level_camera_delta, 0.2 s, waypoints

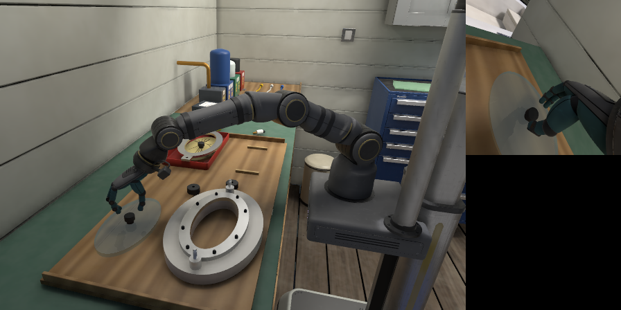R -250 450 643, 0 100 0, -98 0 -18, 39, tips 13 14 104, 17 65 105, 3 65 105. Base. Camera 516, 1 42 91, 100 -1 0

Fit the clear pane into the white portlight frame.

R498524500500500500488t500511499i500494500m500497500 B500500500
